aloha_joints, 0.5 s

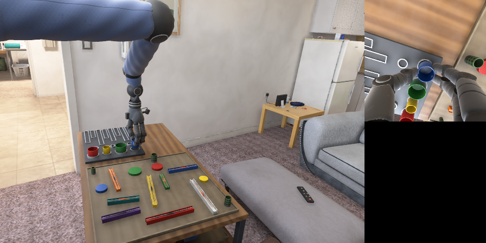R joints 94 27 -121 86 -61 6 -99, 832 -176 76, -1 1 -100, -37 -93 0, 31, tips 0 -28 176, 15 26 178, -15 26 178. Torso joints 797. Base. Camera -41 -923 616, 82 45 -35, 49 -87 5
[1.645, 0.473, -2.117, 1.507, -1.063, 0.107, -1.724, 0.20, 0.000, -0.028, 0.176, 0.015, 0.026, 0.178, -0.015, 0.026, 0.178, 0.797, 0.000, 0.000, 0.000]

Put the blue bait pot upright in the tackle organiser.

[1.638, 0.474, -2.118, 1.509, -1.055, 0.095, -1.721, 0.11, 0.000, -0.017, 0.173, 0.015, 0.018, 0.176, -0.015, 0.017, 0.176, 0.797, 0.000, 0.000, 0.000]
